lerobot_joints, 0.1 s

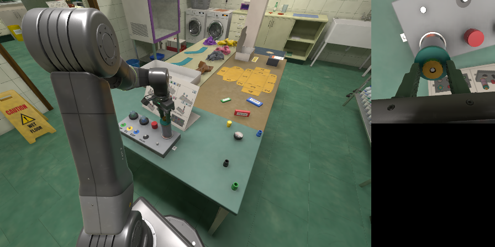R joints 53 35 83 0 62 -137, 308 -442 176, 0 0 -100, 99 -11 0, 39. Torso joints 472. Base. Head -52 45. Camera -119 -66 696, 43 -56 -71, -79 -62 0
{"j1.pos": 53.3, "j2.pos": 35.1, "j3.pos": 82.7, "j4.pos": 0.3, "j5.pos": 62.2, "j6.pos": -137.3, "grip.pos": 35, "t1.pos": 472.1, "forward.pos": 0.0, "left.pos": 0.0, "turn_left.pos": 0.0, "pan.pos": -52.0, "tilt.pos": 45.1}

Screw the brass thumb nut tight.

{"j1.pos": 53.4, "j2.pos": 35.3, "j3.pos": 82.6, "j4.pos": 0.2, "j5.pos": 62.4, "j6.pos": -144.4, "grip.pos": 0, "t1.pos": 472.1, "forward.pos": 0.0, "left.pos": 0.0, "turn_left.pos": 0.0, "pan.pos": -52.0, "tilt.pos": 45.0}
